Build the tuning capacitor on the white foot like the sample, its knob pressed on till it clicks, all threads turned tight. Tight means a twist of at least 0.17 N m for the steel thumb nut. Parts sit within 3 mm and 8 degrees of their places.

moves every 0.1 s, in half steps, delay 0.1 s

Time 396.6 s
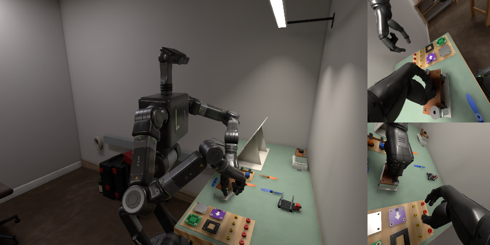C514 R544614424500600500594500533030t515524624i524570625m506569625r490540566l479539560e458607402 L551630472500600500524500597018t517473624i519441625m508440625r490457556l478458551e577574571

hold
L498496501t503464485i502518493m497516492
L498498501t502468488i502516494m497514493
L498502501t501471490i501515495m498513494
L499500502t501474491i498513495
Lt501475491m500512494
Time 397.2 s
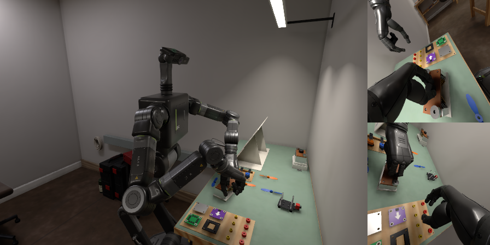C514 R544614424500600500594500533030t515524624i524570625m506569625r490540566l479539560e458607402 L551631472500600500524501597017t517473624i524442625m506439625r490457556l478458551e577574571

Lt501476492i498512496m500511495
Li498511496
Lt501477493m500510495
Lt500478493
Lt500488497i499506498m499505498
Lt500499500i501500500m499500500
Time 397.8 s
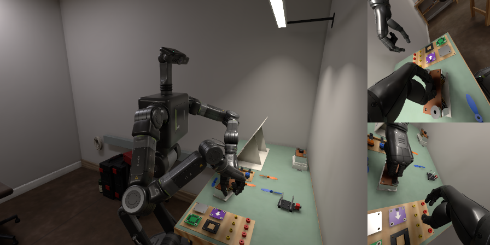C514 R544614424500600500594500533030t515524624i524570625m506569625r490540566l479539560e458607402 L551631472500600500524500597018t518473625i524442625m507439625r490457556l478458551e577574571

Lt500501500i500499500m500499500
Lt500501500i500498500m500498500
Lt499501500i499498500m500498500
Lt499502500i500497500m500497500
Lt498506499i500489500m500491500r500502503l500501503
Lt497509499i500487500m500489500r500501503
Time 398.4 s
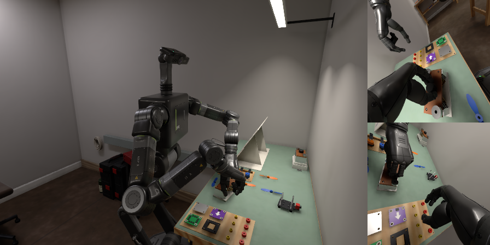C514 R544614424500600500594500533030t515524624i524570625m506569625r490540566l479539560e458607402 L551631472500600500524500597032t517480625i524433626m506432625r490458558l478459552e577574571

Lt498505500r500502506l501502506
Lt499500500l500501504
Ll500500503
Lr500500502l500500502
L499488502r500500502e504488499
L499466502r500500502
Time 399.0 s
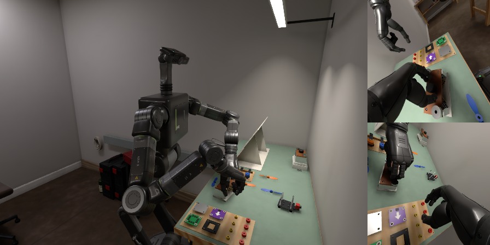C514 R544614424500600500594500533030t515524624i524570625m506569625r490540566l479539560e458607402 L551631472500600500524500597041t516481624i524426626m506426625r490459563l478460558e577574571

L498434508r500500502l501500501
L495408517
L491400539r500501501l501500501
L484410564
L478430581502500501500
